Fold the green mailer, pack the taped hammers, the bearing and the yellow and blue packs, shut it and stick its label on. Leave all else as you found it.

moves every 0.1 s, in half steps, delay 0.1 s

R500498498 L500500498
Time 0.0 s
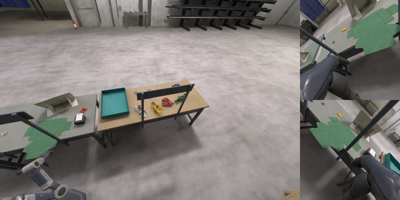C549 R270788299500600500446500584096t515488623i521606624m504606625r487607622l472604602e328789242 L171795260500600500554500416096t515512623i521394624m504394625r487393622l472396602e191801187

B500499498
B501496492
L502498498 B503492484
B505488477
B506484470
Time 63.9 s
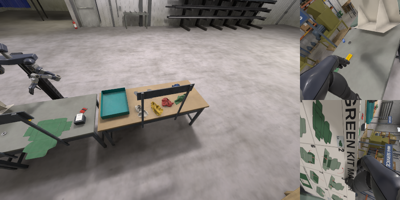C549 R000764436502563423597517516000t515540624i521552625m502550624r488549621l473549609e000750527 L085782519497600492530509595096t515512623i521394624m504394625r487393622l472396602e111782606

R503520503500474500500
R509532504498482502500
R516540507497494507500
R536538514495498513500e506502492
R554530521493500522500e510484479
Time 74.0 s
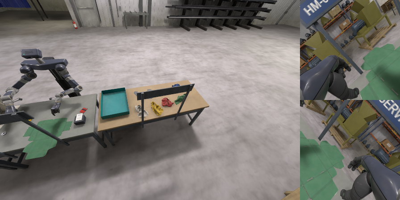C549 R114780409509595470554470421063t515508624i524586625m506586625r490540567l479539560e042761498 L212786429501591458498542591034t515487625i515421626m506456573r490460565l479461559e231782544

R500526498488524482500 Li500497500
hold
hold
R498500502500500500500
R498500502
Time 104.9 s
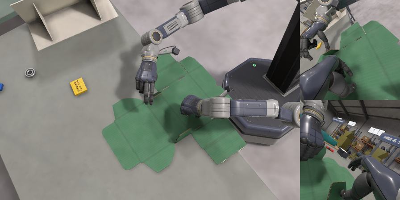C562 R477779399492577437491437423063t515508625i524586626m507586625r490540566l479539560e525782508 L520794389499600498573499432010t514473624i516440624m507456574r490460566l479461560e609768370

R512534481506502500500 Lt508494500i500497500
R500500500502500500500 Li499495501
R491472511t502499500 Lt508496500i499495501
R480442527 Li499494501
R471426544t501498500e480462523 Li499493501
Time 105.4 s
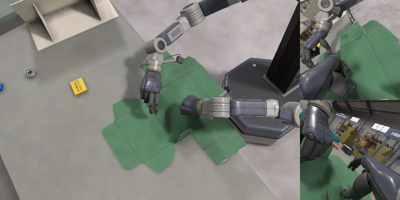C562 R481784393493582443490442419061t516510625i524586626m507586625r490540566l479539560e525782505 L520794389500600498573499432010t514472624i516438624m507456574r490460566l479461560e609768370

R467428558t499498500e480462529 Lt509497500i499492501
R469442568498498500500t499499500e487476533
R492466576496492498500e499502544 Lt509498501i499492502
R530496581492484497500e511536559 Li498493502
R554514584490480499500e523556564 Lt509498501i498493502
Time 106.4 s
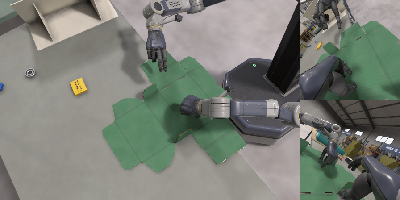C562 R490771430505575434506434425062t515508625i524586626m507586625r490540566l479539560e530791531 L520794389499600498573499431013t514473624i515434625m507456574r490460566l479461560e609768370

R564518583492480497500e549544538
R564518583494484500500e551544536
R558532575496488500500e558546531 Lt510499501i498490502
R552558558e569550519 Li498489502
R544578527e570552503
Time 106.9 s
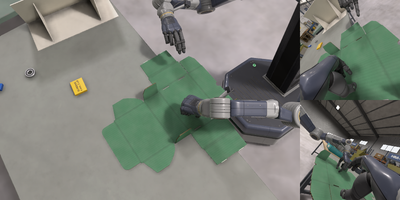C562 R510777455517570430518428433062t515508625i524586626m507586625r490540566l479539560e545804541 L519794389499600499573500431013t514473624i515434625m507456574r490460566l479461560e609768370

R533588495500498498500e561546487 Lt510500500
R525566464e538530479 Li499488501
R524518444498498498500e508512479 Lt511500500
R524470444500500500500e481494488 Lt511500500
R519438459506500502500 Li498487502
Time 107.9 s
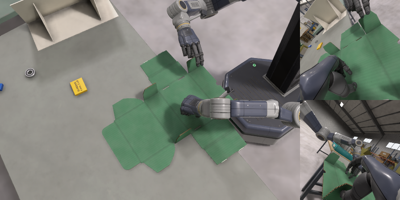C562 R527779438517575437520434427065t515506624i524586626m507586625r490540566l479539560e545806536 L519794389498600499573501431013t516473624i515434625m507456574r490460566l479461560e609768370

R535548443512500503500e498504478 Lt509502501i498485501
R525552460508500503500t501503500e507512485
R512534481504500502500 Li498485501
R500502500 Lt508503501
R491470511
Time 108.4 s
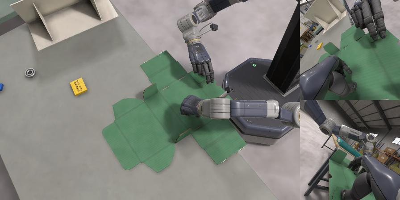C562 R535788425515581444521442421061t515509624i524586626m507586625r490540566l479539560e543806531 L520794389499600499573501431015t516473624i515430625m507456574r490460566l479461560e609768370

R482442525
R471426542t500499500 Li499489501
R468428552500502498500 Lt508504501i499490501
R474442556500506498500t500498500 Lt507504501
R507474541496516500500e513502533 Li499491501
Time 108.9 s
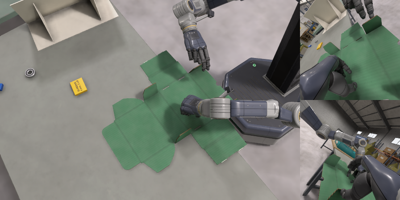C562 R530773434514581444521442421061t515509624i524586626m507586625r490540566l479539560e536798534 L519794389499600499573500432015t516473624i515430625m507456574r490460566l479461560e609768370

R559510513492530499500
R585542491490538499500
R574566480488542499500e618590503 Lt506503501i499491502
R550578476488536499500e637586495 Li499492502
R528582474492524499500e646574477 Lt506504501
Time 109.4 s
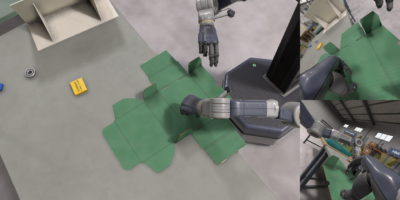C562 R542778436498577436498436423063t515508624i524586626m507586625r490540566l479539560e554812540 L519794389499600499573501432016t516474624i515430626m507456574r490460566l479461560e609768370

R503578466496514502500
R468554451 Lt506503501i500492501
R448528450
R462510471
Rt499501500 Lt505503501
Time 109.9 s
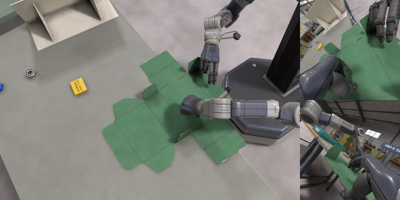C562 R541793427489574434489433427063t515508624i524586626m507586625r490540566l479539560e570821534 L519794389498600500573501432016t516474624i515431626m507456574r490460566l479461560e609769370

R494500498500502500500t495505501
R494500498t494506501 Li500493500
Rt493508500
R490494497502502500500t493500500i500508500m500508500 Lt504503501
R483472493506514500500t492490500i500517500m500516500
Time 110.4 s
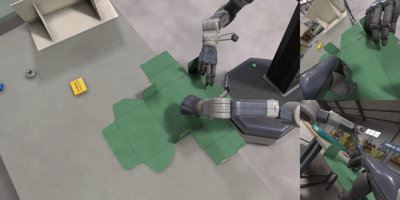C562 R538794425489575434488433427068t518503624i524586626m507586625r490540566l479539560e568820534 L519794389498600499573501432017t515474624i515429626m507456574r490460566l479461560e609768370

R473454488512524499500t492485498i500518499m500519500 Li500496501
R465452485516530497500t493489497 Li500497501
R459454481518532495500t494496498 Li501499501
R454460478521534492500t494501499
R450466476523532490500t494505501 Li501500501
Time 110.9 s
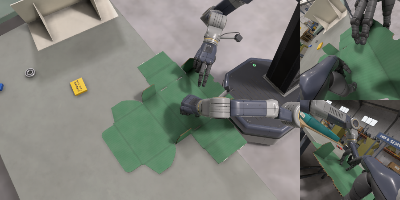C562 R532785422479582447469443423096t515480620i524605624m507606626r490540566l479539560e549812525 L519794389498600499573501432016t515473624i514428626m507456574r490460566l479461560e609768370

R450478474525530488500t494508502 Lt504505501i501501500
R452492472529526488500t495509502 Li501502500
R462512477531522486500t495513504
R473528484531518484500t498515505e476450452 Li502503500
R485538489531516484500t500515505e485462461 Li502503500
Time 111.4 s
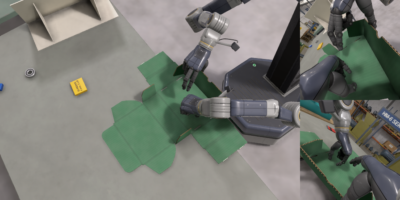C562 R521781417480595476443469424096t512480619i524605624m507607626r490540566l479539560e531793506 L519794389498600499573501432017t515474624i514429626m507456574r490460566l479461560e609769370

R494540494531514484500t500512504 Li502504500
R502540498527510486500
R506538500523508488500t499506501 Li501505500
R504538498517504493500t500503500 Li502505499
R502538498510502497500t501501500
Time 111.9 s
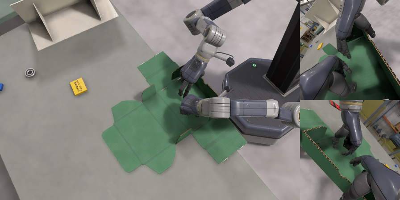C562 R520791417492600504432498426096t511494624i524605624m507607626r490540566l479539560e529786497 L519794389498600499573501432017t515475624i515430626m507456574r490460566l479461560e609769370

R506536498t502498499 Li502506499
R508538501504500496500
R506538500506500494500
Rt499500500m501497502
Rt499500500 Lt507504501i500503500
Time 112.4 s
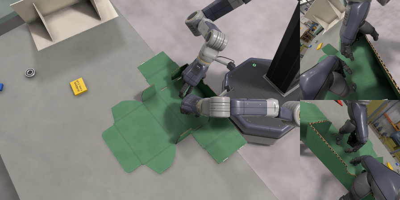C562 R521795417491599505432498427096t512493623i524607624m505610623r490540566l479539560e530789497 L519794390498600499573501432015t513474624i516433625m507456574r490460566l479461560e609769371

Rt501500500m502495503
Rm503494503 L506526496t508507501i500499500
L506488494500500500500t508507501i500498500
Rt501500500i501498501m503493503 L505444490497504508500t507508501e507474489
L499410482492510525500t499501500i500498500e514464481
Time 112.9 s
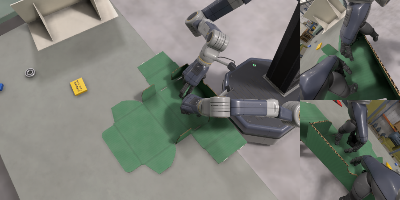C562 R521795417490599504431496427096t513492623i523606624m505608624r490540566l479539560e530789497 L520793389499600499573500431020t519479625i515432625m507456574r490460566l479461560e609768370

Rt501500500m504494504 L500410468485516535500t495497500i500498500
Rt501500500 L498432444483520539500
Rt501500500m504493504 L494458421483520539500t497497499
L489484409483518539500
Rt501500500 L480512416485516535500
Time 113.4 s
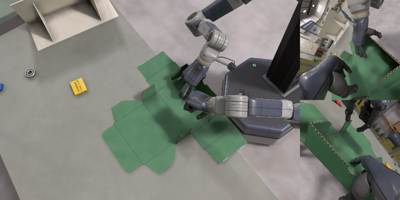C562 R521795417489599504431496428096t514492622i524605624m505608625r490540566l479539560e530789497 L519774380471595490561510422021t516479625i516430625m507456574r490460566l479461560e614763366

Rm504493503 L466548441490510521500t499500500
L460564469495506510500
L473542490
Ri500501499m504492503 L490514497
hold
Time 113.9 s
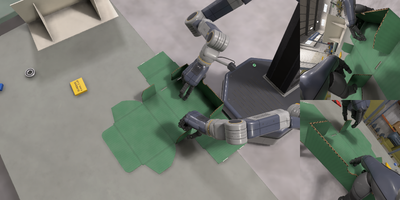C562 R521795417489599504431495428096t515492622i524605625m506607625r490540566l479539560e530789497 L511781364450585486549515414020t515477624i516430625m507456574r490460566l479461560e613769368

Rt501500500
Rm505492503 L500502498t500497500i499503500
Ri500503499 L500500496500496500500t500496500i499504500
Ri500504498 L500500496500494500500t500496500i500504500e509496493
L500500496500496500500t500496500i500505500
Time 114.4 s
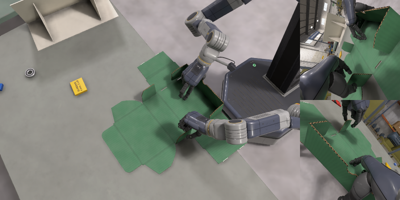C562 R521795417489599504431495428096t516492622i524604625m506607625r490540566l479539560e530789497 L511781363450585485551515415015t515475624i515432625m507456574r490460566l479461560e614769367

Ri500504498 L500500496500496500500t500496500i500505500
Lt500496500i500505500
Ri500505498 Lt500496500i501505500
Rt499500500 L498502498t500496500i501505500
Ri500505498 Lt500496500i501505500
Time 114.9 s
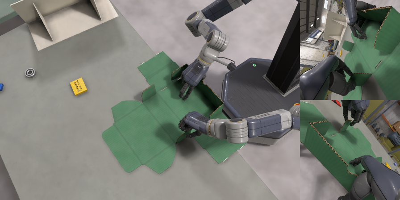C562 R521795417489599504431495428096t516492622i524604625m506607625r490540566l479539560e530789497 L511781363450585484553515417006t515469624i516440626m507456574r490460566l479461560e615769367

Ri500505498 Lt500496500i501505500
Lt500496500i500505500
Ri500502499 Lt500496500i500505500
Ri500499500 Lt499496500i500504500
Lt500496500
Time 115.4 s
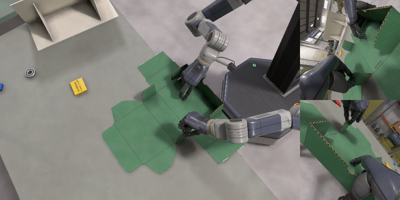C562 R521795417489599504431495428096t516492622i523606624m506607625r490540566l479539560e530789497 L511781363450585484553515416000t515463624i516447626m507456574r490460566l479461560e615769367

Rm504492503 L500502500t500495499i501507498
L504500502t502484493i504518492m500500497r500499498l500500498
Ri501503499 L510500507498500504500t503474487i506528485r500500497
Ri501504499 L521498516497502508500t504471485i506530483m500500497r500500497l501500497
L530498522495502510500t504471486i506529484m500500497r500500497
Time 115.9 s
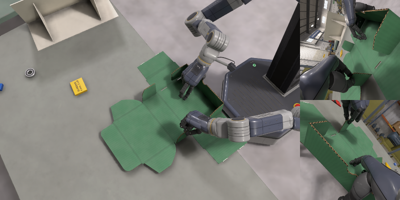C562 R520795417489599504431495428096t515492622i524604625m506606625r490540566l479539560e530789497 L512781364448584483553515416000t515461624i517449625m507456572r490460564l479461558e616770366

Ri500503499 L534502525495502512500m500500497r500500497l501499497
Ri500501500 L536508527495504512500m500500497r500500497
Ri500499500 L536516527495504510500m500500497r500500497l500500498
L532522527495504510500t506473487m500500497r500500497l500500498
L526524522497504508500
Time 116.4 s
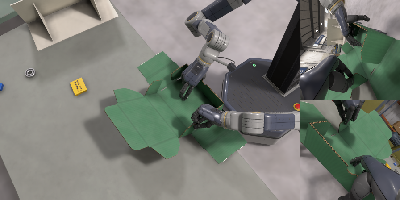C562 R521795417489599504431495428096t515492622i524606624m506607625r490540566l479539560e530789497 L521781370438576479549517414000t513459623i517448626m507456567r491460559l479460554e627781365

L521524518498502504500t507474487i506531483m500500497r499499498l500499498
L511520511
L504514504500502498500
Li507532482m500499499r500499499l500499499
hold
